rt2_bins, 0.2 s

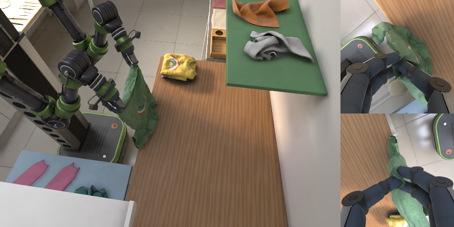R 464 -176 1085, 16 0 -99, -95 27 -16, 0, tips 0 -3 141, 12 8 145, -12 7 145. L 463 73 1085, 16 0 -99, 74 -67 12, 0, tips 0 8 146, 12 -5 147, -12 -4 148. Base. Camera 731 -569 1766, -8 51 -86, 99 15 0

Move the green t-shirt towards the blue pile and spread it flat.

0 138 128 142 128 119 128 255 128 128 128 128 128 128 128 128 128 138 128 143 128 120 128 254 128 128 128 128 128 128 128 128 128 128 128 128
